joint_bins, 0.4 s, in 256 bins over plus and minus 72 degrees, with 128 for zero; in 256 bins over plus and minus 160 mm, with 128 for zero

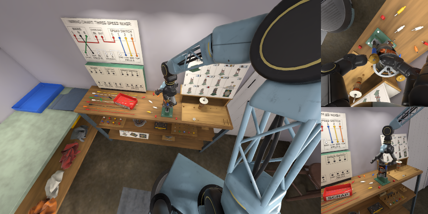R joints -32 24 21 109 -12 48 -3, 465 458 187, -1 0 -100, 47 88 0, 31, tips 0 -28 158, 30 124 157, 0 26 160, -30 125 157. Torso joints 530. Camera 14 242 805, 50 31 -81, 53 -85 0

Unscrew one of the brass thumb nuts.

128 128 128 128 128 128 128 36 128 132 128 128 128 128 128 124 128 128 128 128 128
